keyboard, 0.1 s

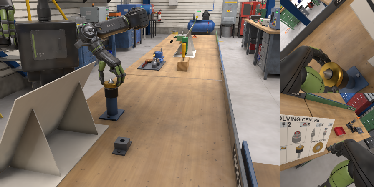R -445 92 899, 0 100 0, 41 0 -91, 96, tips 15 -12 123, 21 106 124, 4 106 125, -13 107 122, -28 104 102. L -126 314 1037, 1 100 -1, -94 1 33, 57, tips 15 -10 125, 24 -82 125, 6 -82 125, -11 -43 56, -22 -42 51. Base. Camera 466, 0 33 94, 100 1 0

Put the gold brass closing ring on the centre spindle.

L> f1 x15 thumb 1 -3 -1 index -1 1 -1 middle 0 2 -1
